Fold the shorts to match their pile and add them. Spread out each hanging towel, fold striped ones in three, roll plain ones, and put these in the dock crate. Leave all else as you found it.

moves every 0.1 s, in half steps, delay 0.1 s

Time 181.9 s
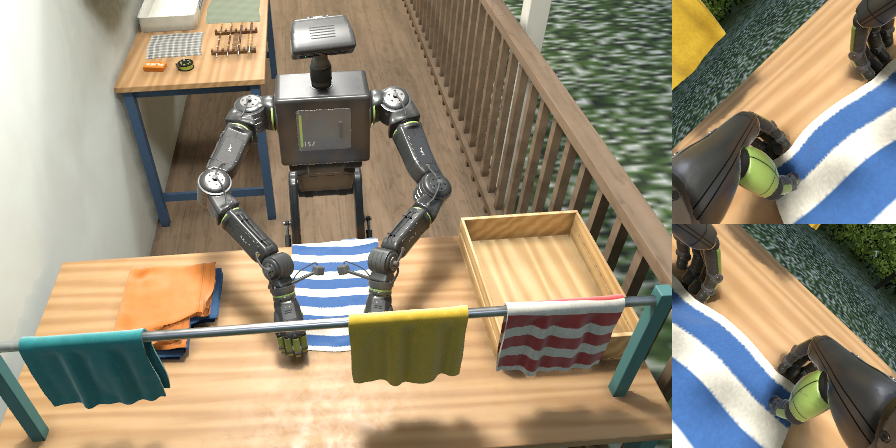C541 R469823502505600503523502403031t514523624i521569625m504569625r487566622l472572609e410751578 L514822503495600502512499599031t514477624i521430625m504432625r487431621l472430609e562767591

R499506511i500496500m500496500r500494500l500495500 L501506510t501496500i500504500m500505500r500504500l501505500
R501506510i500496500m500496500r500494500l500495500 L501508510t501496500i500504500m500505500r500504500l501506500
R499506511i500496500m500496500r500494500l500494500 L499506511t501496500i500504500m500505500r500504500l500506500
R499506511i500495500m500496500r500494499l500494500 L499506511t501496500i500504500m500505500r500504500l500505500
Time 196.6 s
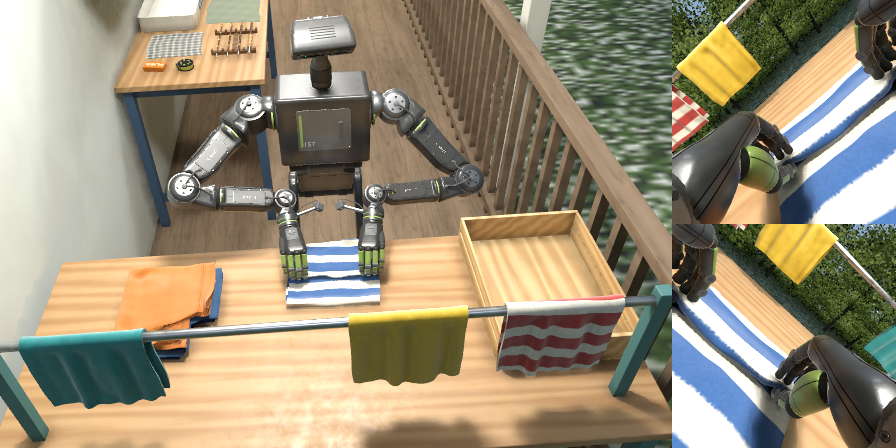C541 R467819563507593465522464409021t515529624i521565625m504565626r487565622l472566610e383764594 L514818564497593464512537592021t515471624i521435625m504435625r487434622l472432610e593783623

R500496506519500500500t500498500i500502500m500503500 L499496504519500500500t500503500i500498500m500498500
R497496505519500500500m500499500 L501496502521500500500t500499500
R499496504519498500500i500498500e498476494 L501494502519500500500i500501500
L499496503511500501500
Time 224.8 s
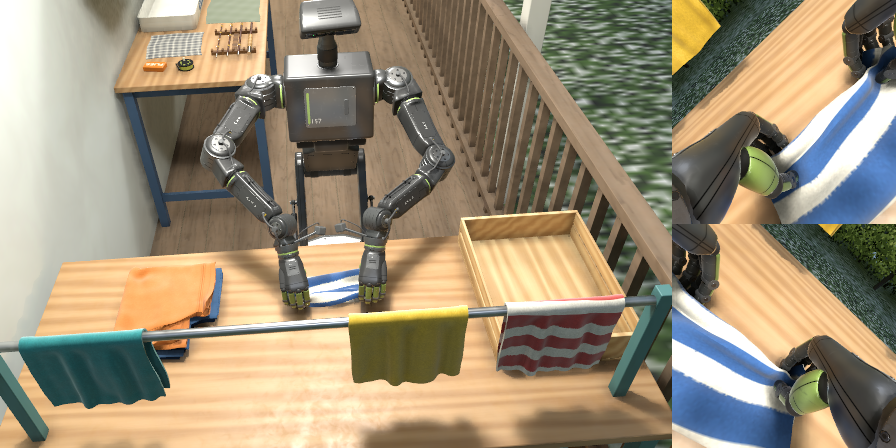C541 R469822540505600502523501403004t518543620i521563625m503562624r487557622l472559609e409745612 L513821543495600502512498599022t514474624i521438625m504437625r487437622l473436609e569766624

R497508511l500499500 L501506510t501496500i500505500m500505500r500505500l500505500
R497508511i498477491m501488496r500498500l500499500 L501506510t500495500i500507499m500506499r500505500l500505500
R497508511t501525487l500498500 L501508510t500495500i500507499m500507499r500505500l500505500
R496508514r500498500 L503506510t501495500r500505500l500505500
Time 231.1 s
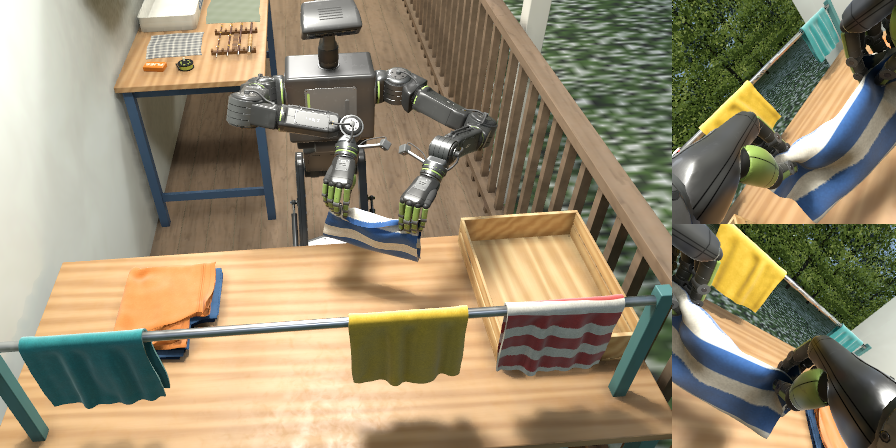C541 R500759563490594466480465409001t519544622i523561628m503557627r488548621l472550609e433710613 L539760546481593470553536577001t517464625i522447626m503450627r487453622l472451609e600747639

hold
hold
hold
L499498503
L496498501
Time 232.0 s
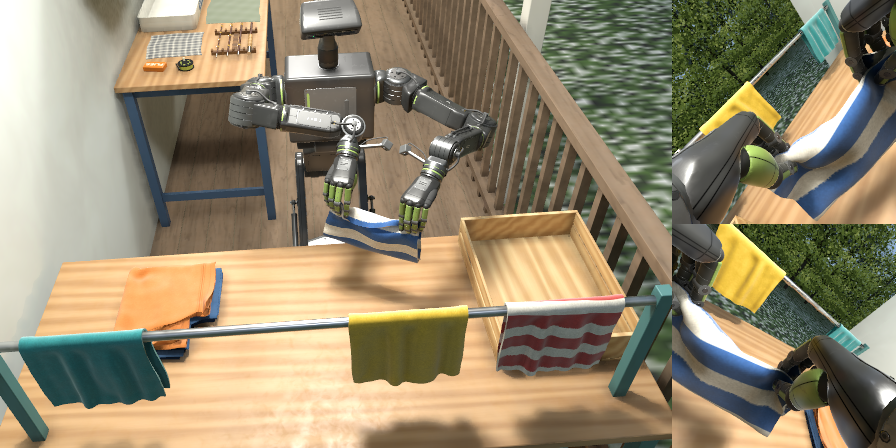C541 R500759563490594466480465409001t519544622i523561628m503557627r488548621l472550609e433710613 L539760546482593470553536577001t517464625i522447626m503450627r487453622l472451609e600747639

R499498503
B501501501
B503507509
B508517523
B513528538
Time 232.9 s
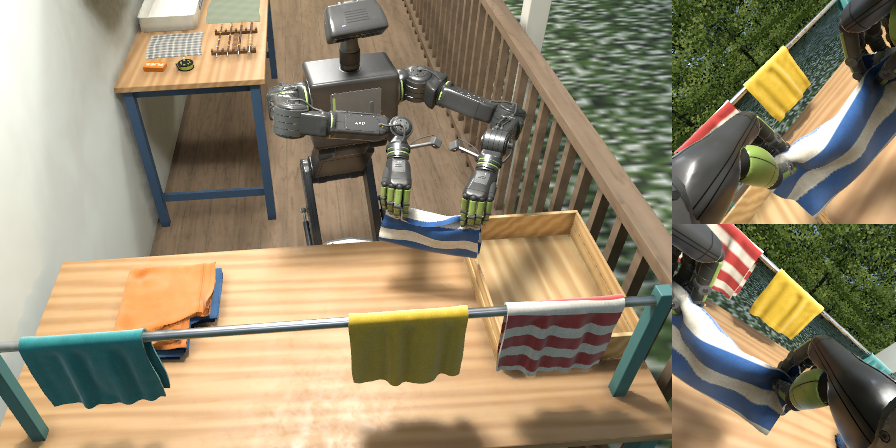C541 R552760562497594465499465406000t519544622i523561628m503557627r488548621l472550609e476710597 L594760553488594467536535587001t516464625i522447626m503449627r487453622l472451609e634747657

B521552570
B520549566
R493496504499500498500 B518543558
B515535548
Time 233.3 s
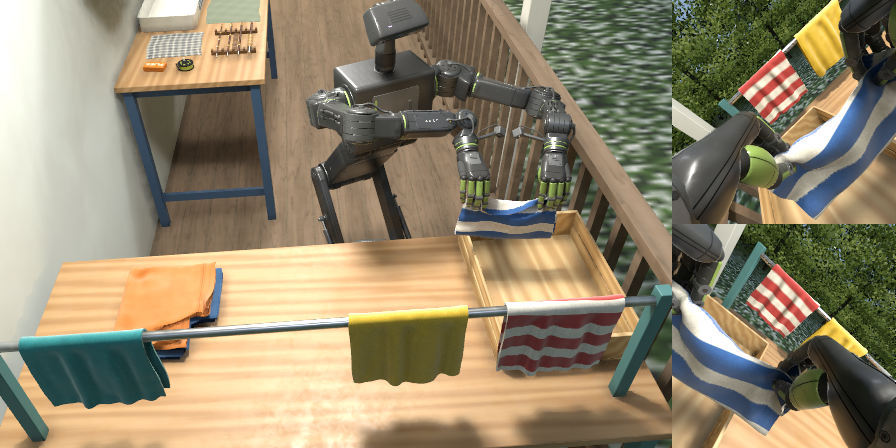C541 R605760572505594465519465408000t520544622i523561628m503557626r488548621l472550609e519710590 L648760573496593464516536592001t516464625i522447626m502449627r487453622l472451609e662747680

B511525534
B507514520
hold
hold
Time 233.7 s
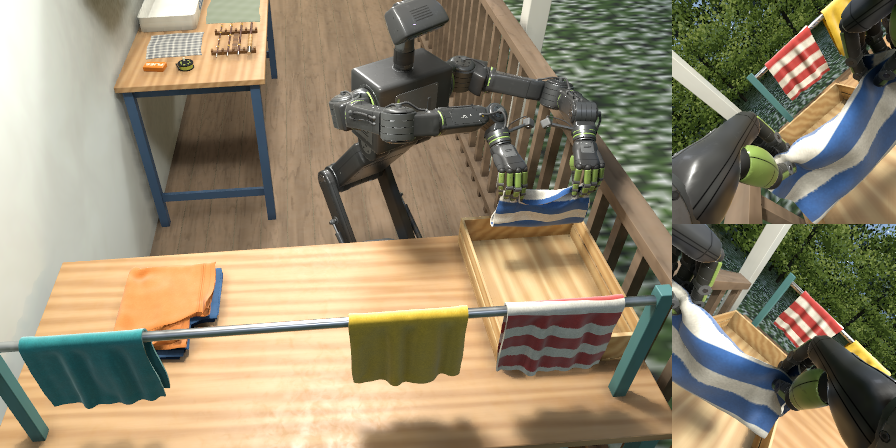C541 R616760576507594465524465410000t520544622i523561628m503556626r488548621l472550609e533710589 L659760579497593464511536593001t515464625i522447626m502449627r487453622l472451609e670747689

hold
hold
hold
hold
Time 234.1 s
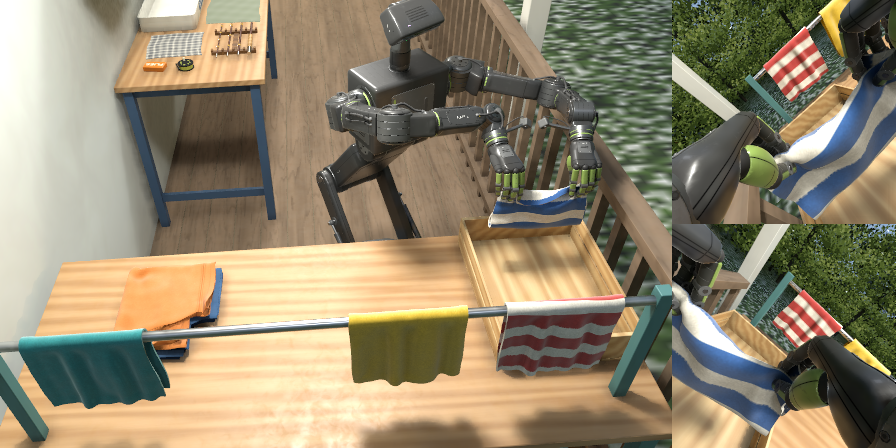C541 R615759576507594465524465410000t520544622i523561628m503556626r488548621l472550609e533710589 L658760578498593464512536593001t515464625i522447626m502449627r487453622l472451609e670747689

hold
hold
hold
hold
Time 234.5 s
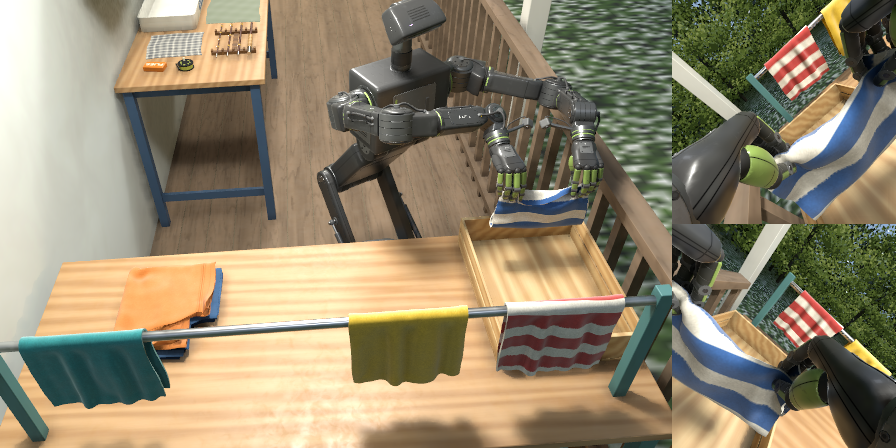C541 R615760576507594465524465410000t520544622i523561628m503556626r488548621l472550609e533710589 L658760578498593464512536593001t515464625i522447626m502449627r487453622l472451609e670747689

hold
hold
hold
hold
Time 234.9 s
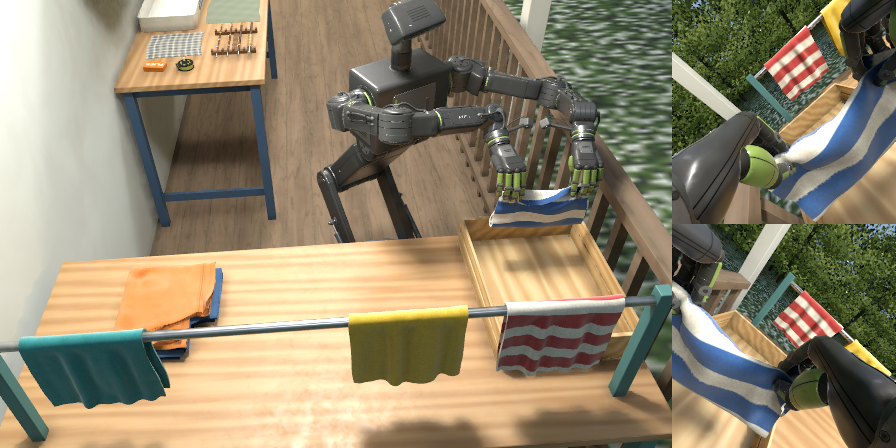C541 R616760576507594465524465410000t520544622i523561628m503556626r488548621l472550609e533710589 L658760578498593464512536593001t515464625i522447626m502449627r487453622l472451609e670747689

hold
hold
R495508504 L497506503
R493518504502500499500 L495516506502500499500
R491530505504500501500 L494528506504500501500
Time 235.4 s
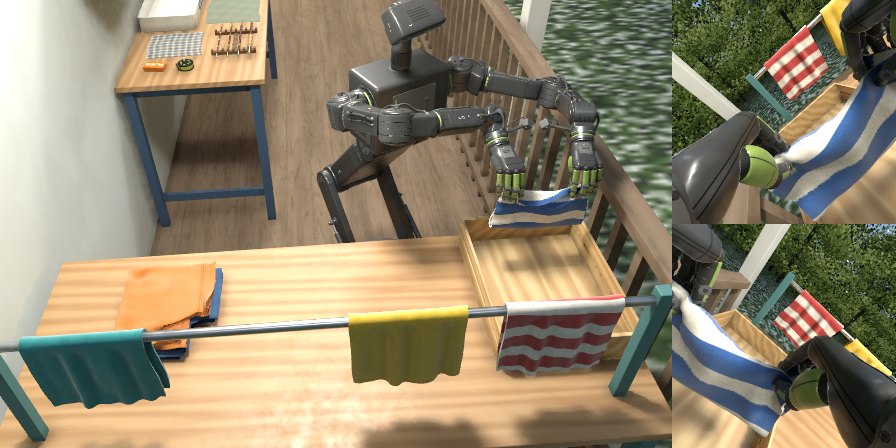C541 R615762576507594466524465409000t520544622i523561628m503556626r488548621l472550609e533712589 L658762579498594465512535593001t515464625i522447626m502449627r487453622l472451609e670748690

R490538507504500501500 L492536507504500501500
R490544507504502499500 L490542509504500501500
R490544507504502501500 L490542509504500501500
R490542509504500501500e505520496 L494540508504500501500
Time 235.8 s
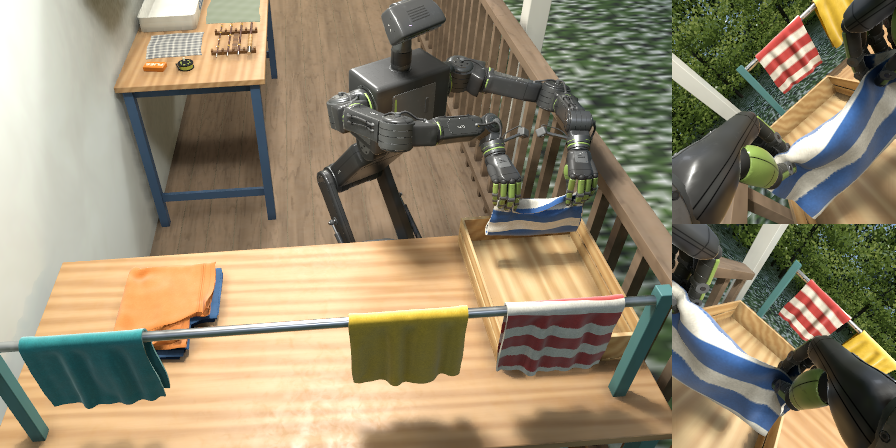C541 R613771578507595469523469408000t520544622i523561628m503556626r488548621l472550609e534717587 L657771580497595468511532594001t515464625i522447626m502449627r487453622l472451609e670751691

R492542509504500501500e505520496 L494540508506500500500
R494544508506500500500e505526494 L494540508506500500500
R496544508506500500500e505528494 L495542506506500500500
R495544506506500500500e505524496 L498544507506500500500
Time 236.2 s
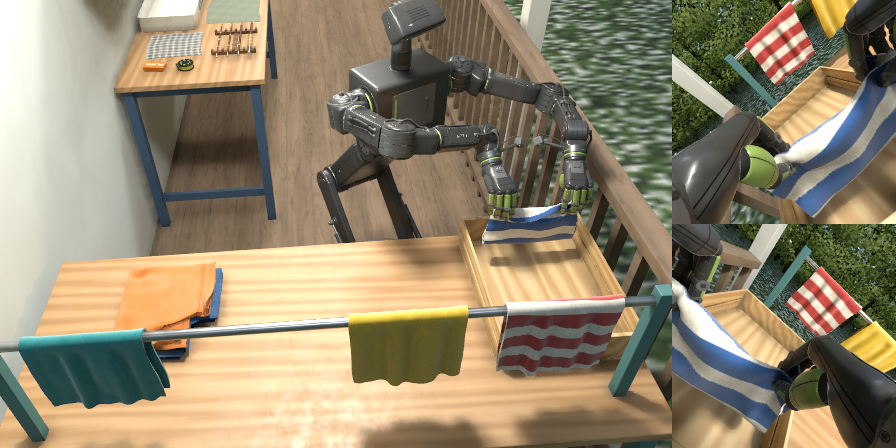C541 R613782580506596474523473407000t520544623i523561628m503556626r488548621l472550609e535722586 L656782582496596473512527596001t515465625i522447626m502449627r487453622l472451609e670754692

R498544507508500500500e506522498 L496544508506500500500
R498544507508500500500e505530496 L496544508508500500500
R497542505508500500500e505532496 L497542505508500500500
R497542497508500500500e501528496 L497542499508500500500
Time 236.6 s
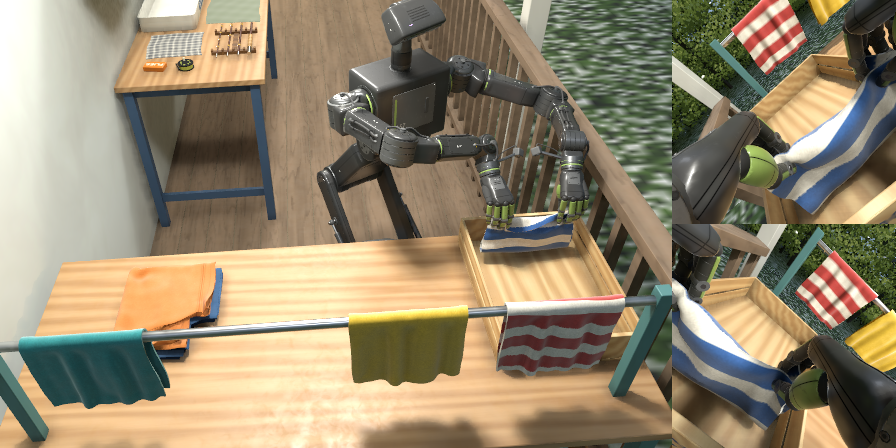C541 R613791581506598479523478405000t520544623i523561628m503556626r488548621l472550609e536727585 L656790583496597478512522597001t515465625i522447626m502449627r487453622l472451609e669757692

R497542490506500500500e499524496 L496542493508500500500
R497538482506500500500 L497538482508500500500
R498532473506500500500 L498532473506500500500
R498530467506500500500 L499530469506500500500
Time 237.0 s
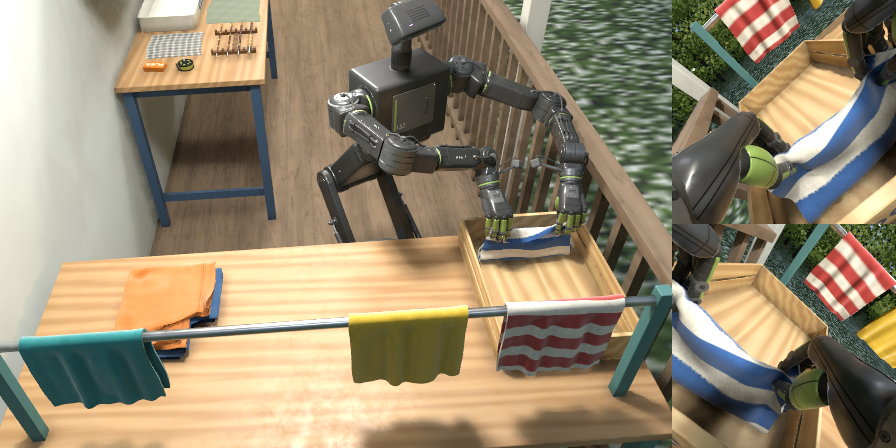C541 R613801576506599485523484404000t520543623i523561628m503556626r488548621l472550609e535732584 L656800579496599484512516598001t515465625i522448626m503449627r487453622l472451609e667760686

R499530465506500500500 L500530466506500500500
R499528465506500500500 L499528465506500500500
R499526465506500498500 L499526465506500500500
R499526465506500498500 L499524465506500498500
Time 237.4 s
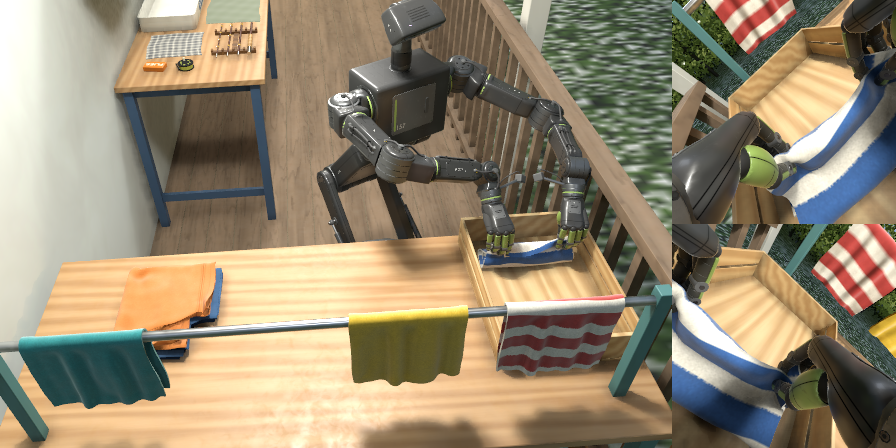C541 R613807570505599489523488403000t520543623i523561628m503556626r488548621l472550609e533737583 L657806572495599489512512599001t515465625i522448626m503450627r487453622l472451609e662762677

R498528465506500500500 L499526465506498498500
R498530465506500500500e500516500 L500528466506498500500
R498528467506500500500 L501528468506500500500e465500448
R501522475506500498500 L499522475504500499500
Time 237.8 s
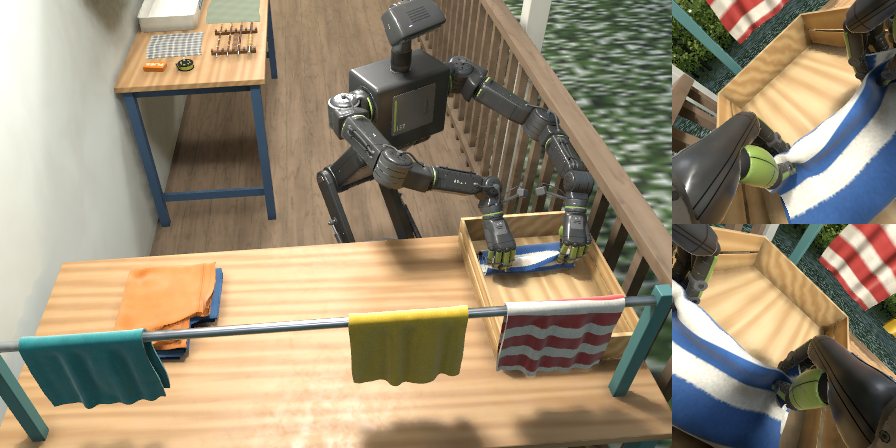C541 R614814562505600494523493403000t520543623i523561628m503556626r488548621l472550609e532741583 L657813565495600494512507599001t515465625i522448626m503450627r487453622l472451609e655763666

R499514484504500499500 L499514484504500499500
R498510492 L498512494
hold
hold
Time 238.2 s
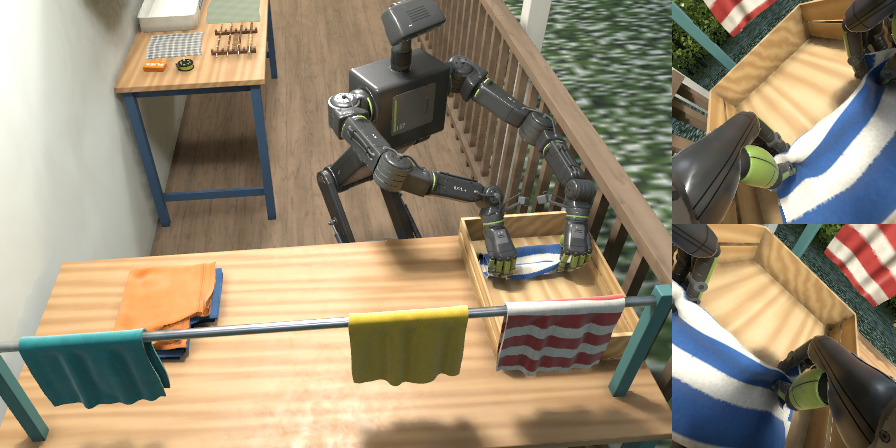C541 R614816560505600496523495403000t520543623i523561628m503556626r488548621l472550609e532742583 L657816562495600496512505599001t515465625i522448626m503450627r487453622l472451609e652763662

hold
R497498499t500528485i496475490m502490495r499503501l499503501 L497498499t504463482i497521490m502510494r500497500l499497501
R499498496t497505497i497493497m501505499r499513502l497513503 L497498497497500499500t501485494i499498500m501493499r499485502l497486502
R498496494498500501500t494478502i497515499m501521500r499531502l498527502 L496498495t500514500i499478500m500477500r498468502l498473502
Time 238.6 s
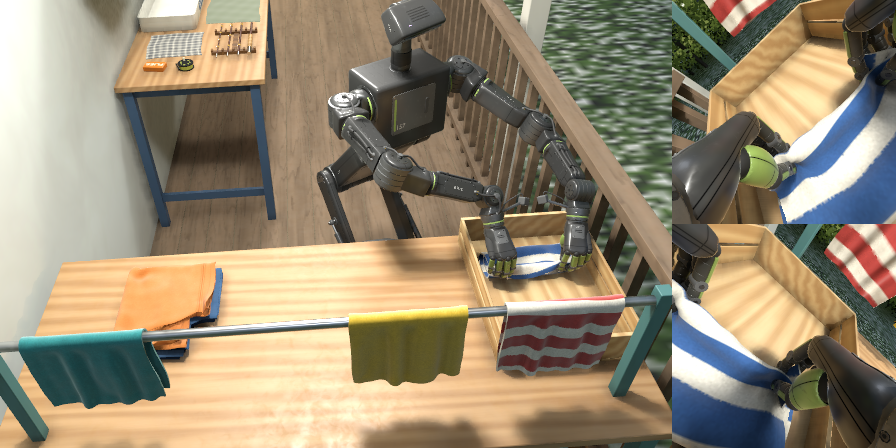C541 R614816559505600496523495403001t522542623i527561627m504557626r487552622l471554610e532742583 L657816562496600495512506599003t515464625i521446627m502448627r487449622l471447610e652763662

R501496496t493468501i496520498m500526499r500529500l500528500 L497498497498500501500t500527500i500474500m501470499r500470500l500471500
R501496496497500499500t495465501i497521498m500524499r501518499 L496494495496500501500t500531500i499476498m502473498r501482498
R499498496497500499500t498481500m500511499r501509498l501512498 L497494497t500518499i500485498m502486498r502491498l502491498
R498498494496500499500t500494500i498505500m500503500r501505499l502506498 L497496497497498499500t500505500i500494499m501496500r501495499l502494498
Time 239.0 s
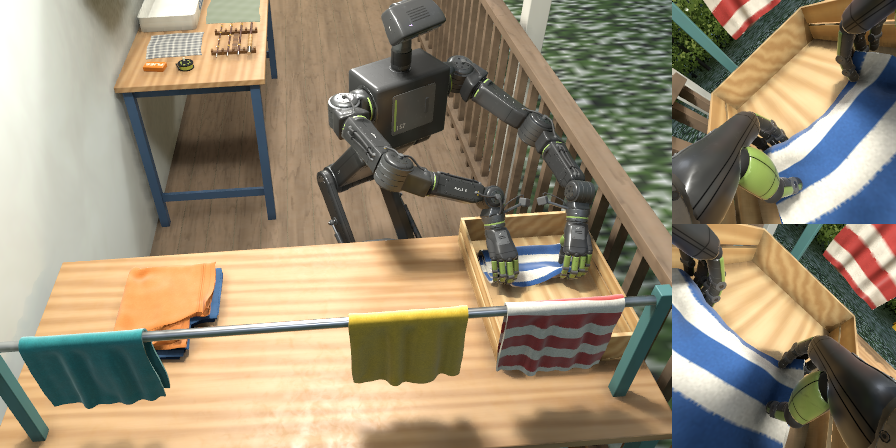C541 R614816558505600494523493403060t514509624i521583625m504585625r487580622l471582611e532743583 L657816560495600493512507599059t515491624i521419625m504416625r487420622l471418610e651763661

R498496494t501501500m500499500 L496496495t500499500
R499496496t501502500m500498500r500502500 L496496495497500499500t500498500
R501496496498500501500l500501500 L496494495
R501498496i500500499 L497496497496500501500
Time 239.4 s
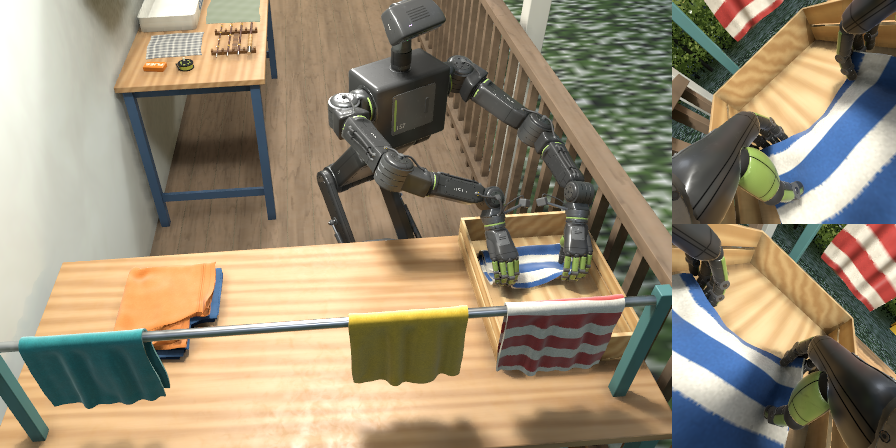C541 R615816556505600492523491403059t515510624i521583626m504584625r487583622l472585609e533743583 L657815559496600492511509599058t515490624i521417625m504416626r488416622l472414609e650763661

R499498496497502499500i501500499 L497496497
R499498496497500499500 L497498497497500499500
R499498496496500499500m501499500 L496494495497500499500
R500496494i500501500 L496496495497500499500
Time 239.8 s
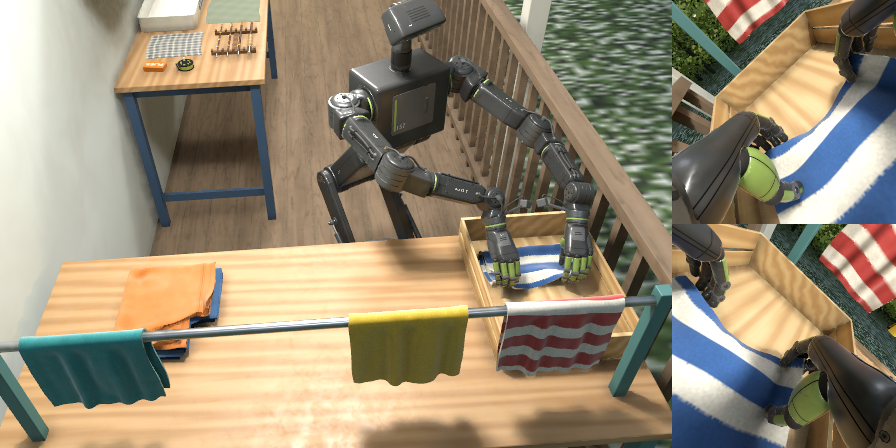C541 R615816555506599490523489403058t515510624i522583625m504583625r487583622l472586609e533743583 L657815557496599490511511599058t515490624i521417625m504416626r488416622l472414609e650763660

R500496494 L496496495
R501496496498500501500 L497496497497500499500
R499498496i499501501 L497496497496500499500
R499498496497500499500m499500500 L497496497
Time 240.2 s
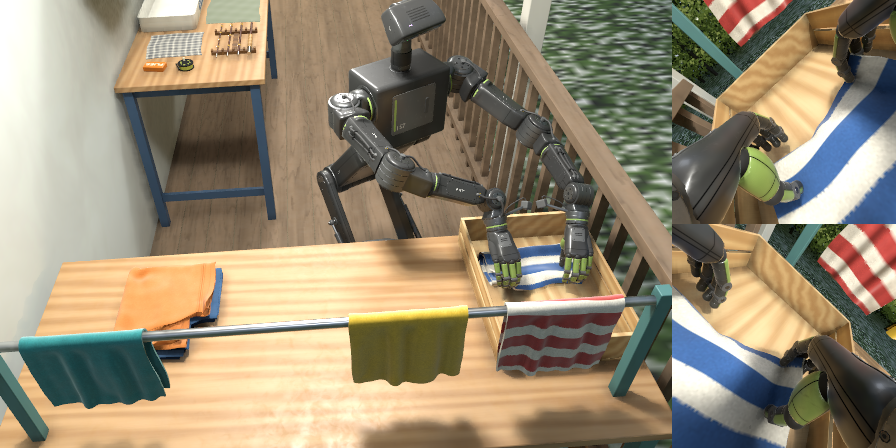C541 R615816554505599489523488403058t515510624i521583625m504583625r487583622l472586609e534743583 L657815556496599487512513598058t515490624i521417625m504416626r488416622l472414609e649764659

R498498494497500499500 L497496497498500501500
hold
hold
R499496503
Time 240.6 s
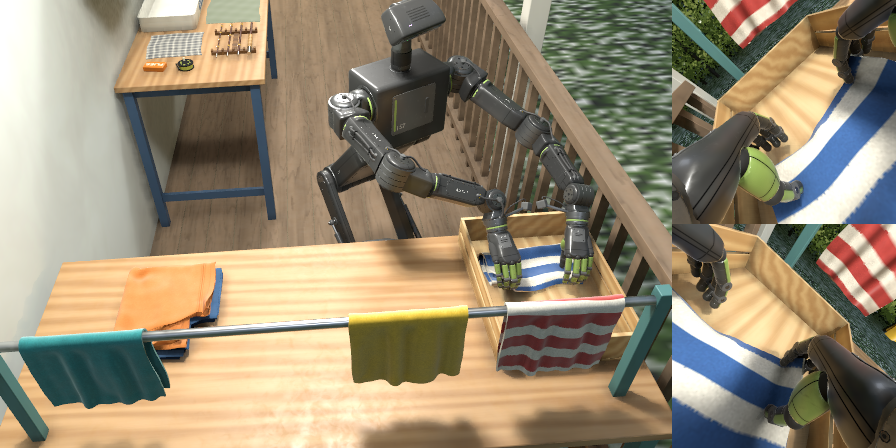C541 R616816553506599488523487404058t515510624i521584626m503583625r487583622l472586609e534743583 L657815555496599487512514598058t515490624i521417625m504416626r488416622l472414609e649764659

Rm501500500
hold
Ri500500499
hold
hold
L497496503
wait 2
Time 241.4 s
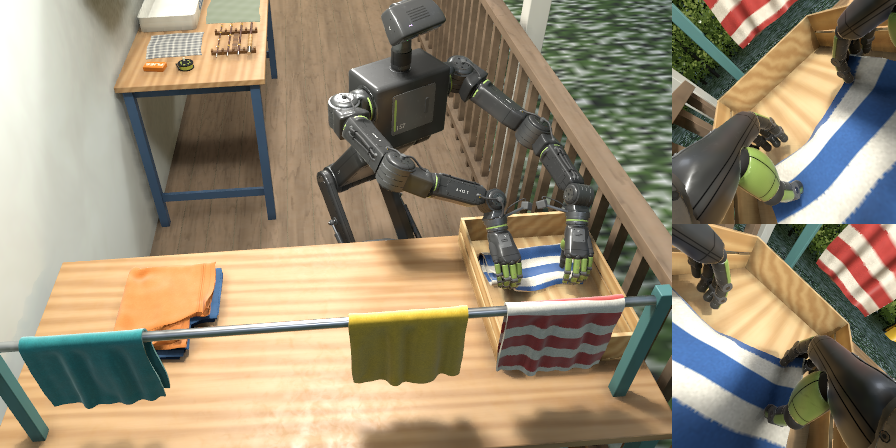C541 R616816553506599488523487404058t515510624i521583625m504583625r487583622l472586609e534743583 L657815555496599487512514598058t515490624i521417625m504416626r488416622l472414609e649764659

R497488499 L498486501
R497476499 L497474499
R497460499498500501500 L497460499
R498452501496500499500 L496452501496500499500
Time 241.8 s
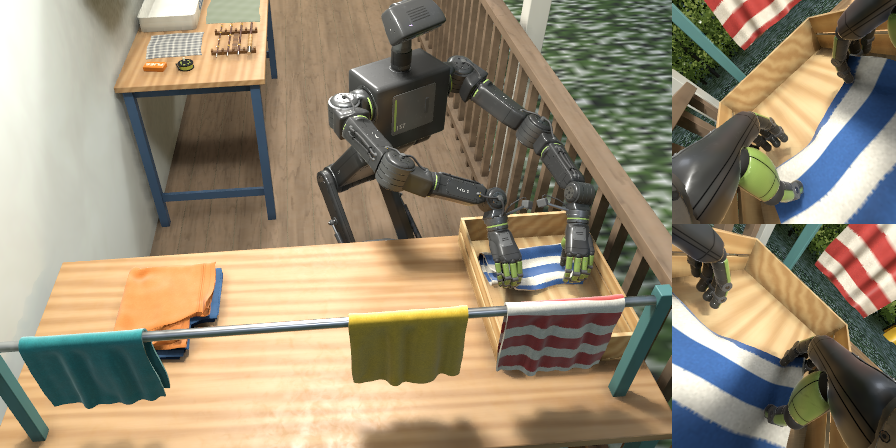C541 R616813552506599488523487404058t515510624i521583625m504583625r487583622l472586609e533741583 L657811555496599487512514598058t515490624i521417625m504416626r488416622l472414609e649762659

R497446503491500499500i500500501 L499446504491500499500
R494446506487500500500e500468500 L502448508489500499500
R494448506487500500500e498468501 L503450510487500500500
R494448508489500499500e498472501 L503450510487500500500
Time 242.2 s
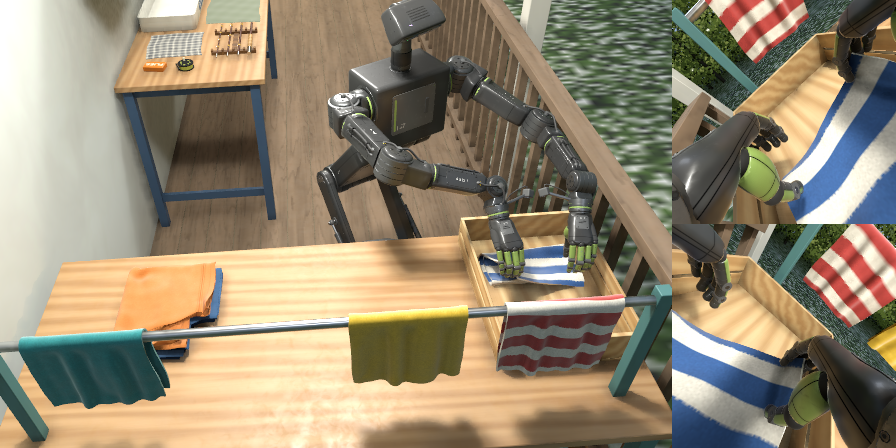C541 R615801553506598480523480405058t515510624i521583626m504583625r487583622l472586609e532734583 L657801555497598480512520597058t515490624i521417625m504416626r488416622l472414609e654760664

R492448509489500499500e496470501 L503452510489500499500
R492450507491500499500 L502452508491500499500
R492458507494500500500 L502460506494500500500
R494470506496500499500 L499470504496500501500e506486506
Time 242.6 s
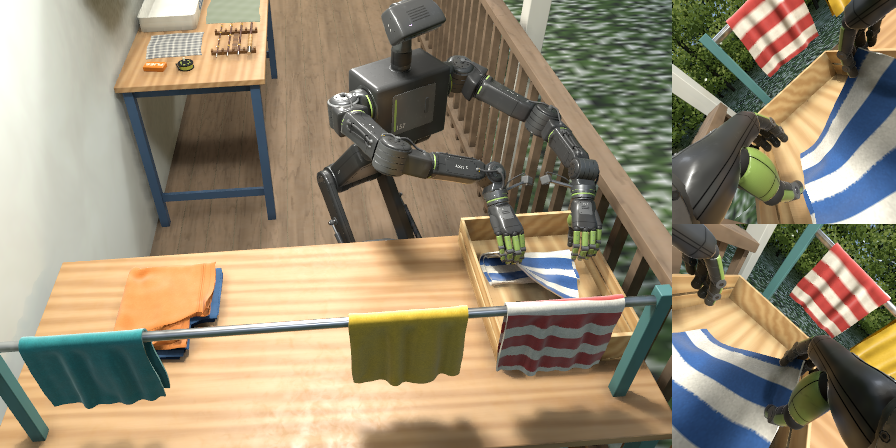C541 R614791554507596473523473407058t515510624i521583626m504583625r487583622l472586609e530728583 L658791556497596473512527595058t515490624i521417625m504416626r488416622l472414609e658758668

R497484503i500500499 L499484504498500501500
R498494501498500501500
R498498501 L496498501
hold
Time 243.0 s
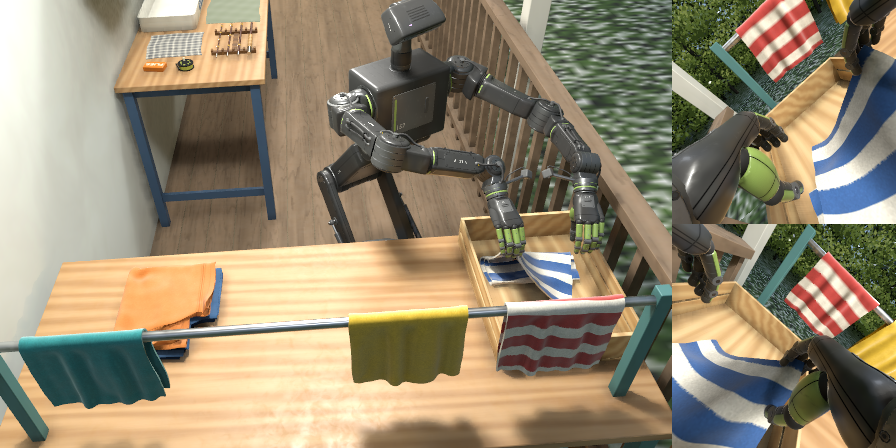C541 R614788554506596472523471407058t515510624i521583625m504583625r487583622l472586609e530727583 L659788557497596471512529595058t515490624i521417625m504416626r488416622l472414609e659756668

Ri499500500
hold
Rm500501500
R495498504 L495498504 B502500501
R492498509m500501501 L494498508 B504499501
R490498509 L493498511 B506499501
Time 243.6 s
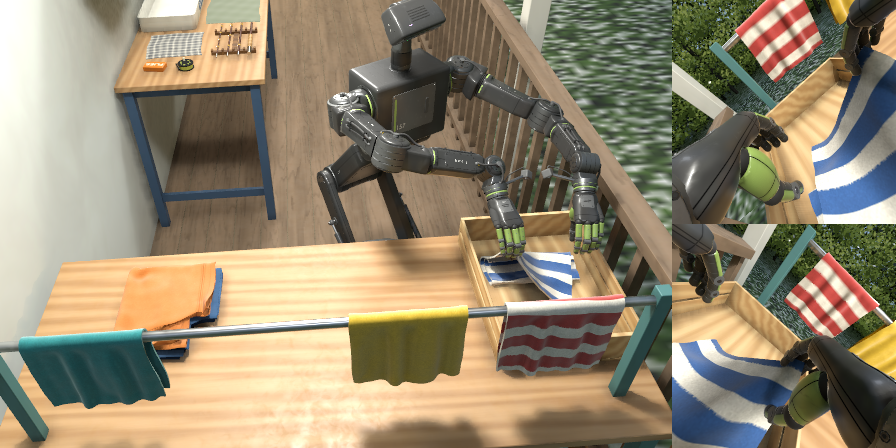C541 R614788555507596471523471407058t515510624i521583625m504584625r487583622l472586609e530727582 L659788557497596471511529595058t515490624i521417625m504416626r488416622l472414609e659756669

R489498512i500500501 L489498512500502500500 B507498502
R486496517500502500500 L486498515 B509498503
R485496519 L484498517 B511497503
R484498522500502500500m500499499 L481498520500502500500 B513497503
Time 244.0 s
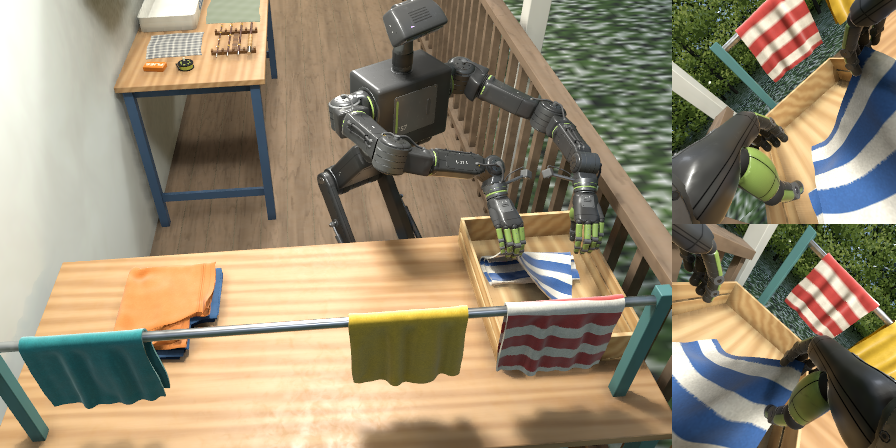C541 R614788555507596471523471407059t515510624i521584626m504584626r487583622l472586609e531727578 L659788557497596471512529595058t515490624i521417625m504416626r488416622l472414609e662757669

R482500522 L482498522 B514497504
R481498525 L482496522500502500500 B514497504
R481498527500502500500i500500499e498492501 L482496522 B515496504
R479498527e498492501 L479496526500502500500 B515496505
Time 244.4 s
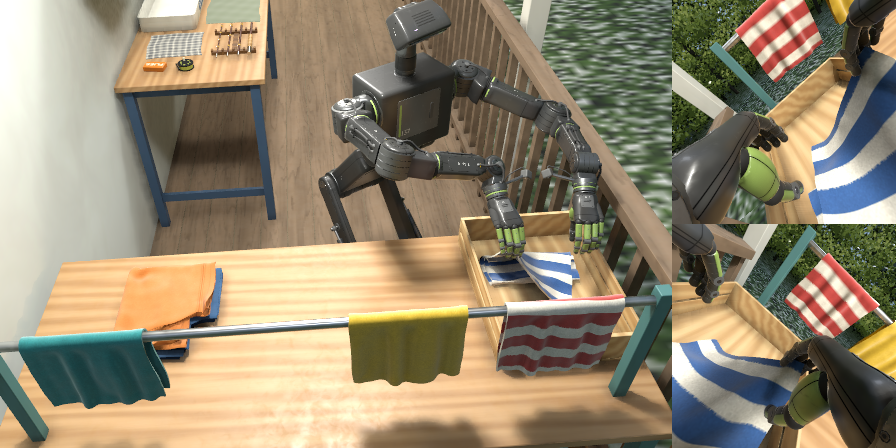C541 R614788554507596471523471407058t515510624i521583626m504583625r487583622l472586609e533726571 L659788557497596471512529595058t515490624i521417625m504416626r488416622l472414609e667758669

R481498527502502499500e498494501 L478498524500502500500 B515496505
R481498527 L480498523500502500500 B515497504
R481498525500502500500 L482498522 B515497504
R482498522 L482498522500502500500 B514497504
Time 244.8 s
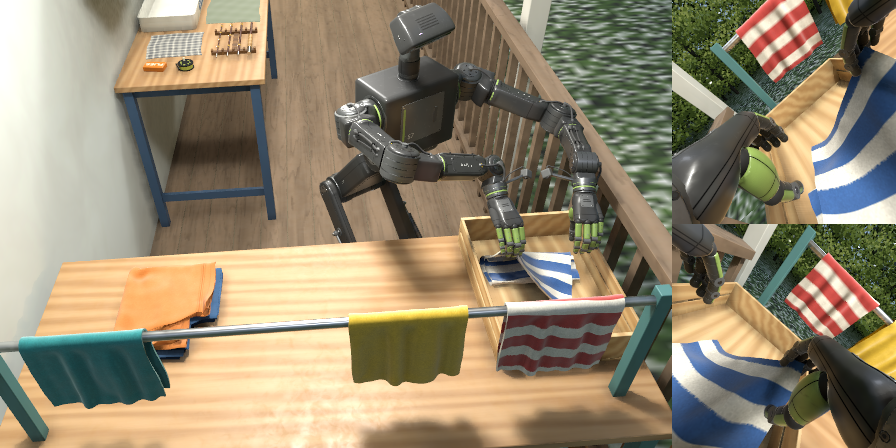C541 R614788555507596472523471407058t515510624i521583625m504583625r487583622l472586609e536725564 L659788557497596471511529595058t515490624i521417625m504416626r488416622l472414609e671758669

R484498524 L484498522 B513497504
R483498520501502502500 L484496517500502500500 B511497503
R486498517m501500500 L486496515 B509497502
R488496516 L488496514 B508498502
